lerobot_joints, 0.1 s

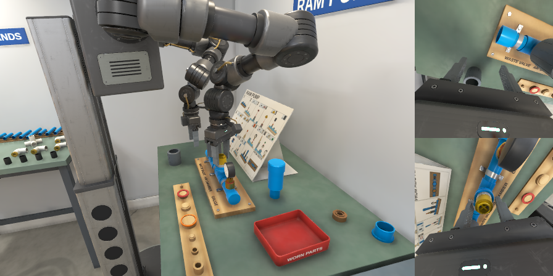R joints 80 9 -122 126 -67 -28 83, 305 -117 115, 0 0 -100, -85 -52 0, 49. L joints 77 3 -126 129 -69 -33 33, 263 112 102, 0 0 -100, -1 -100 0, 74. Torso joints 884. Base. Camera 60 -794 491, 26 89 -38, 95 -31 -6
{"right_j1.pos": 79.7, "right_j2.pos": 8.8, "right_j3.pos": -122.2, "right_j4.pos": 126.0, "right_j5.pos": -67.3, "right_j6.pos": -27.8, "right_j7.pos": 83.1, "right_grip.pos": 45, "left_j1.pos": 76.7, "left_j2.pos": 3.3, "left_j3.pos": -125.9, "left_j4.pos": 129.0, "left_j5.pos": -68.7, "left_j6.pos": -32.8, "left_j7.pos": 33.4, "left_grip.pos": 67, "t1.pos": 883.6, "forward.pos": 0.0, "left.pos": 0.0, "turn_left.pos": 0.0}

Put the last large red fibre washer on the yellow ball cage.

{"right_j1.pos": 80.3, "right_j2.pos": 8.9, "right_j3.pos": -122.0, "right_j4.pos": 126.9, "right_j5.pos": -67.6, "right_j6.pos": -27.5, "right_j7.pos": 83.9, "right_grip.pos": 45, "left_j1.pos": 76.7, "left_j2.pos": 3.3, "left_j3.pos": -125.9, "left_j4.pos": 129.0, "left_j5.pos": -68.7, "left_j6.pos": -32.8, "left_j7.pos": 33.4, "left_grip.pos": 67, "t1.pos": 883.6, "forward.pos": 0.0, "left.pos": 0.0, "turn_left.pos": 0.0}
